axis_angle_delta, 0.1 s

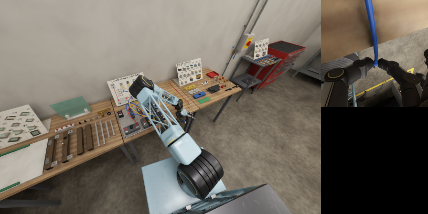R 581 -267 844, -21 -33 -92, -5 -93 35, 6, tips 0 -14 175, 30 106 170, 0 15 177, -30 105 172. Base. Head -17 49. Camera 15 180 1836, 63 -20 -75, -30 -96 0

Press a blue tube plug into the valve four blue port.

position: -0.2 -0.1 1.2; rotation: 0.67 -0.21 0.71 2.1; gripper: 0.0; thumb: 0.0 2.1 -1.1; index: 0.0 -0.8 0.5; middle: 0.0 -3.6 -1.9; ring: 0.0 -0.3 0.1
base: 0.0 0.0 0.0
head: 0.1 0.0
